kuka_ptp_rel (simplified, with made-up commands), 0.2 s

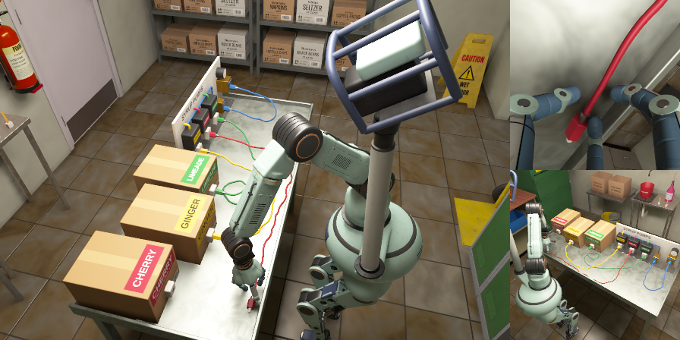R joints -51 37 110 1 37 -140, 226 360 22, -19 -4 -98, -97 -17 19, 38, tips 0 -27 146, 23 14 146, -24 14 147. Torso joints 275. Base. Camera -22 929 1154, 28 -67 -69, -92 -39 0

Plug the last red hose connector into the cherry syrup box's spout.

PTP_REL {A1 0.70, A2 0.45, A3 -1.18, A4 0.23, A5 0.63, A6 0.45}
GRIP(38.5)
